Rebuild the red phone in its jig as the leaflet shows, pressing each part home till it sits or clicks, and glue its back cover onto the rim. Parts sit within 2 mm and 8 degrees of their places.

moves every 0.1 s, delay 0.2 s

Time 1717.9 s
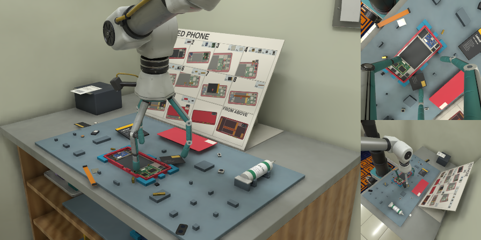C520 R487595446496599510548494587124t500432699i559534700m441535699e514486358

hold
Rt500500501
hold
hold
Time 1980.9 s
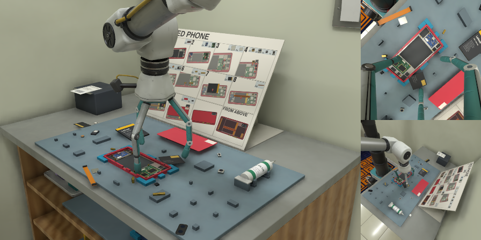C520 R487596446496599511547492588124t500431699i559534700m441535700e515485358

Rt500501500
hold
hold
hold
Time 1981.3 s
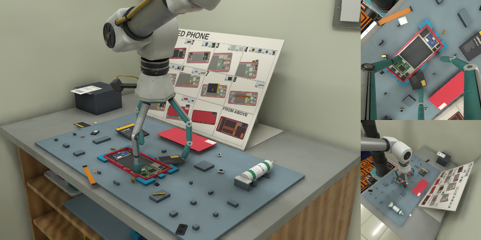C520 R487596446496599511547492588124t500431699i559534700m441535700e515485358

Rt500502501
hold
hold
hold
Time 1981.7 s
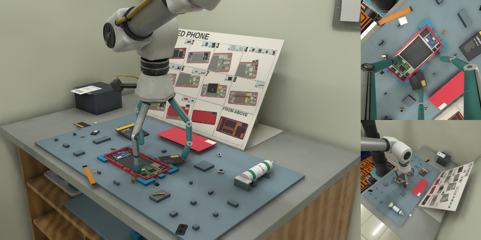C520 R487596446496599511547492588124t500431699i559534700m441535700e515485358

hold
hold
hold
hold
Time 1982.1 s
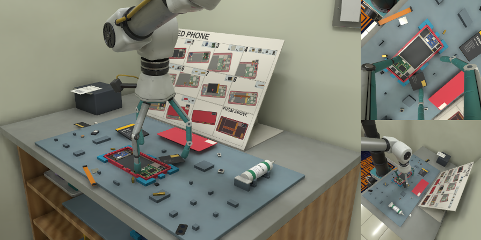C520 R487596446496599511547493588124t500431699i559534700m441535700e515485358

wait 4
Rt500502501
hold
hold
R500503498502503498500
R501501497502506498500
R501501497502506498500
Rt500502500
hold
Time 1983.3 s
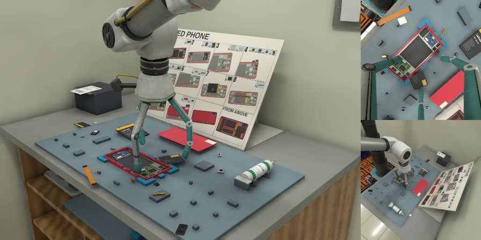C520 R488595446497599511550492586124t500432700i559534700m441535700e515485357

hold
hold
R498498500t500501500
R498495500501499500500e502494502
R498494500
